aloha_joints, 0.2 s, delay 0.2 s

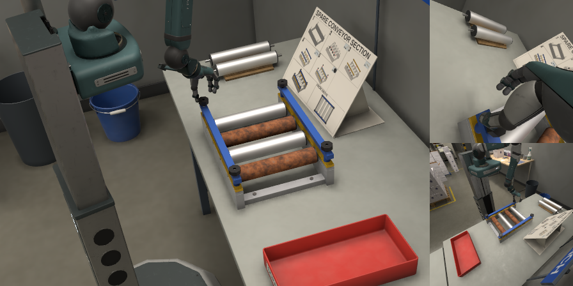R joints -25 70 127 -55 0, 393 170 142, 0 0 -100, 91 42 0, 53, tips 23 14 124, 24 82 126, 6 83 125. Torso joints 936. Base. Camera -206 -1425 1220, 28 75 -60, 89 -44 -12
[-0.430, 1.226, 2.224, -0.954, 0.001, 0.56, 0.023, 0.014, 0.124, 0.024, 0.082, 0.126, 0.006, 0.083, 0.125, 0.936, 0.000, 0.000, 0.000]

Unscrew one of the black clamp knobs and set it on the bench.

[-0.396, 1.241, 2.270, -1.015, 0.000, 0.40, 0.016, 0.029, 0.122, 0.023, 0.075, 0.125, 0.006, 0.076, 0.124, 0.936, 0.000, 0.000, 0.000]
